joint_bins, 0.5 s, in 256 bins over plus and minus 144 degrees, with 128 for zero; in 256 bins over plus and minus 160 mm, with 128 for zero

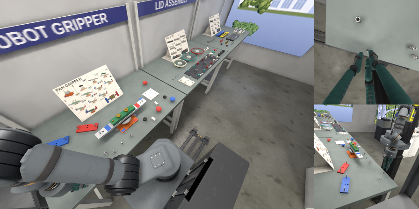R joints -67 21 30 131 -6 23 158, 320 348 71, 0 0 -100, 89 -46 0, 22. Torso joints 813. Base. Camera -7 113 793, 44 -47 -77, -73 -69 0

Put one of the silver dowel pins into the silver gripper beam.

128 129 133 129 130 121 129 44 128 128 128 128
